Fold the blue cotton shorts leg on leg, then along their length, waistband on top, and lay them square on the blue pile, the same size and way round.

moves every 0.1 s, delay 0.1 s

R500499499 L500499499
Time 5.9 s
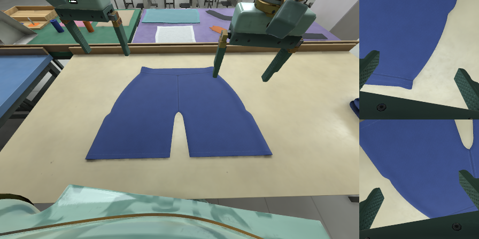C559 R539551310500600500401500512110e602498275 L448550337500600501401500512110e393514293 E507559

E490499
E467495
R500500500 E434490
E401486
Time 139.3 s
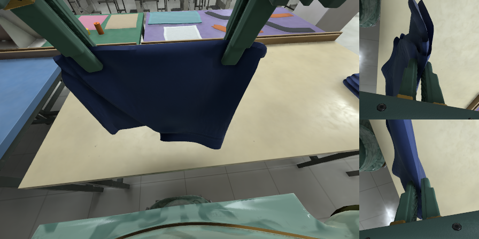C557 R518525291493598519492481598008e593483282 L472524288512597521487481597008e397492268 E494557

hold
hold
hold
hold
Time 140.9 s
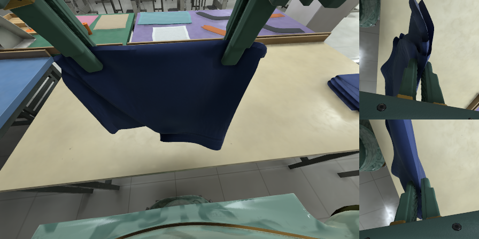C557 R518525291494598519492481598008e591483281 L472524288512597521487481597008e395492268 E494557

B500456500
B501454500
B501451500
B500448500
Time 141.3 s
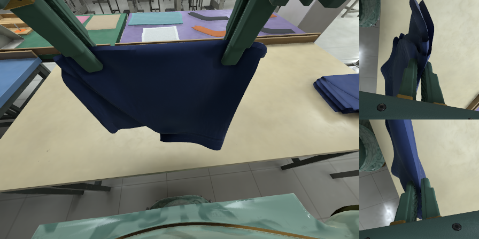C557 R518525291493598519492481598008e590483281 L472524288512597521487481597008e394492268 E494557

B500446500
B500444500
B500442500
B501440500
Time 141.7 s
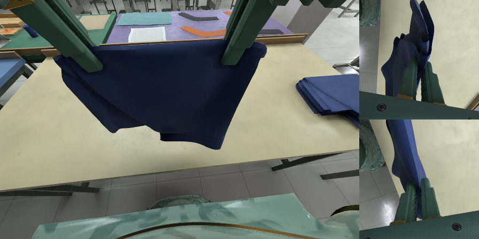C557 R518524291494598519492481598008e590483281 L472524288512597521487481597008e394492268 E494557

B501439500
B500438500
B500436500
R501499499 B500436499
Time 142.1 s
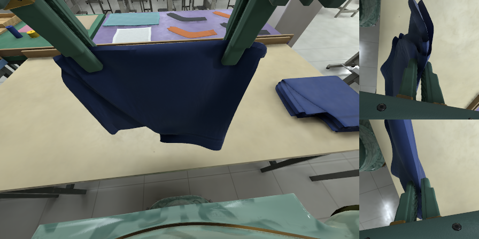C557 R518525291494598519492481598008e590483281 L472524288512597521487481597008e393492268 E494557

B500435499
B501435500
B501433501
B500433500
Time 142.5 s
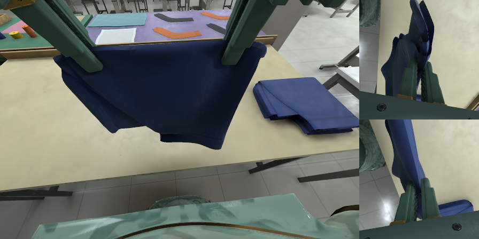C557 R518524291494598519492481598008e589483281 L472524288512597521487481597008e393492268 E494557

B500433500
B501433500
B501435500
B500435500
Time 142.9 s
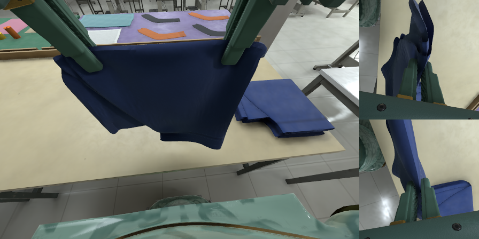C557 R518524291493598519492481598008e589483281 L472524288512597521487481597008e393492268 E494557

B500437500
B500437500
B500439500
B500440499
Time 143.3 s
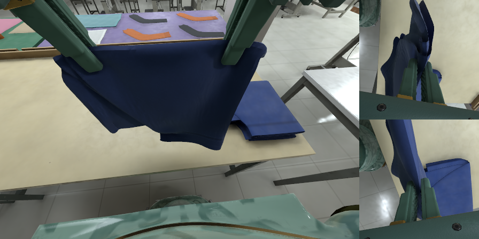C557 R518525291493598519492481598008e589483281 L472524288512597521487481597008e393492268 E494557

B501442500
B501444500
B500447500
B500449500
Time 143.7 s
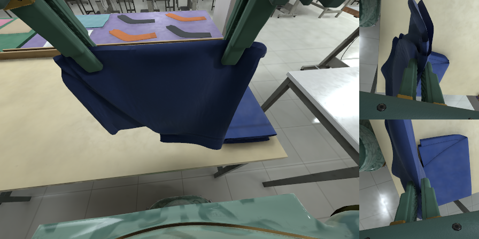C557 R518525291493598519492481598008e590483281 L472524288512597521487481597008e394492268 E494557

B500451500
B500454500
B501456500
B501459500
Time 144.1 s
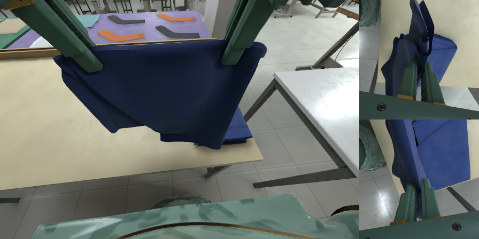C557 R518525291493598519492481598008e590483281 L472524288512597521487481597008e394492268 E494557

B500462500
B500465500
B500469500
B500473500
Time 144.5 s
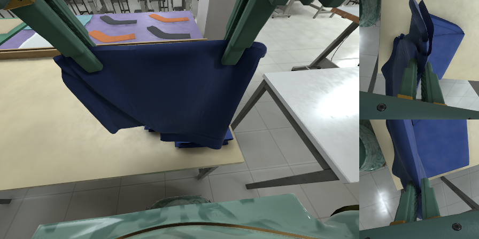C557 R518524291493598519492481598008e591483282 L472524288512597521487481597008e395492268 E494557

B500476500
B500479500
B500483500
B500486500
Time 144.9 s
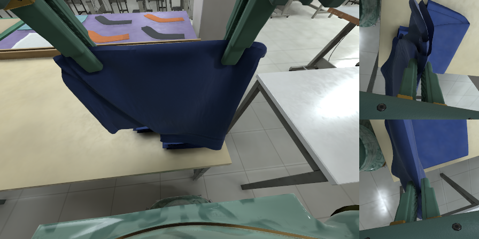C557 R518525291493598519492481598008e592483282 L472524288512597521487481597008e396492268 E494557

B500490500
B500494500
hold
hold
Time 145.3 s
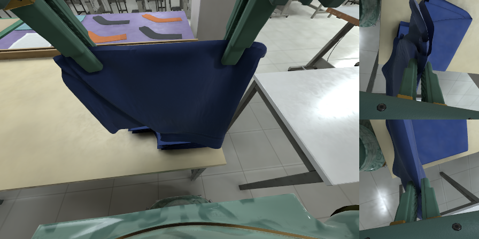C557 R518525291493598519492481598008e593483282 L472524288512597521487481597008e397492268 E494557

hold
R500499499 L500499499
hold
hold
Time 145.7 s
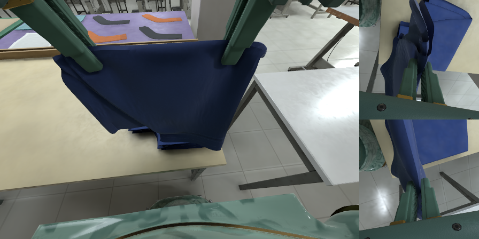C557 R518524291494598519492481598008e593483282 L472524288512597521487481597008e397492268 E494557

hold
hold
hold
hold
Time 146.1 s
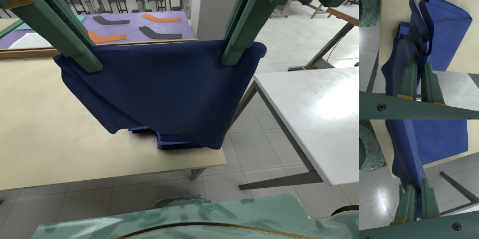C557 R518524291494598519492481598008e593483282 L472524288512597521487481597008e397492268 E494557

hold
hold
hold
hold
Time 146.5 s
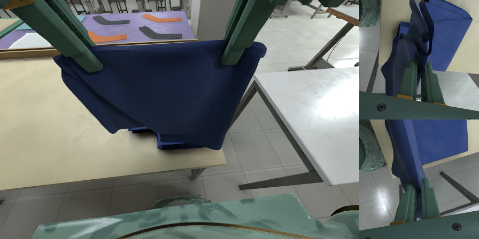C557 R518524291494598519492481598008e593483282 L472524288512597521487481597008e397492268 E494557

hold
hold
hold
hold
